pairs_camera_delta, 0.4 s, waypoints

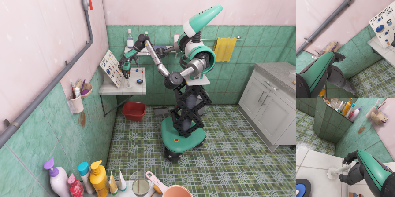R -199 -218 1513, 1 81 59, -33 56 -76, 34, tips 15 21 125, 24 70 125, 6 71 125, -10 40 66, -21 39 59. L -131 -237 1108, 0 81 59, 100 -1 2, 96, tips 15 12 123, 21 -106 124, 4 -106 125, -13 -107 122, -28 -104 102. Base. Camera 1660, 1 -81 -59

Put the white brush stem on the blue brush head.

R: position x=+0 y=+0 z=+0 grip=-16 thumb thumb_x=+1 thumb_y=+14 thumb_z=-3 index index_x=-1 index_y=-8 index_z=-1 middle middle_x=+0 middle_y=-8 middle_z=-2 ring ring_x=+0 ring_y=+1 ring_z=-2 little little_x=+0 little_y=+0 little_z=-2 | L: position x=+0 y=+0 z=+0 | base forward=+0 left=+0 turn_left=+0.0
